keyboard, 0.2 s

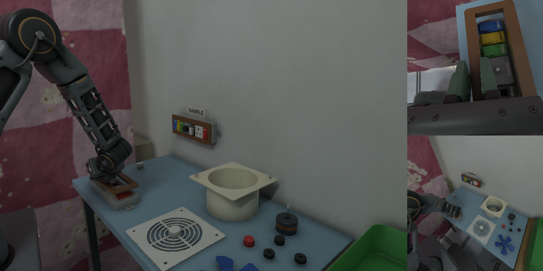R -342 360 828, -52 60 62, 77 1 64, 17. Base. Camera 1242, 0 27 96, 100 1 0

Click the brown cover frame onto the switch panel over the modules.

> f5 x17
